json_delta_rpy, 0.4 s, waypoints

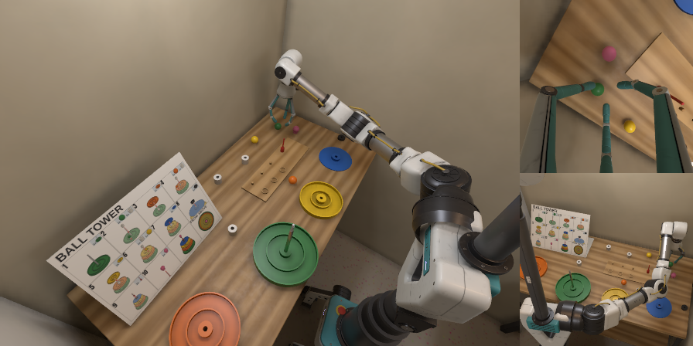R 647 -591 73, 0 0 -100, 0 100 0, 50, tips 0 -31 200, 27 15 199, -27 16 200. Base. Camera 357 387 862, 24 -60 -76, -91 -42 5

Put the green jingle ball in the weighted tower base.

{"arm": {"position": {"x": 20.5, "y": -11.9, "z": -23.4}, "rotation": {"roll": 0.1, "pitch": 0.1, "yaw": 0.0}, "grip": 0.29, "thumb": {"thumb_x": 0.0, "thumb_y": -0.3, "thumb_z": 0.1}, "index": {"index_x": 0.1, "index_y": 0.4, "index_z": 0.2}, "middle": {"middle_x": 0.2, "middle_y": 0.6, "middle_z": 0.1}}, "base": {"forward": -0.1, "left": 0.1, "turn_left": 0.0}}
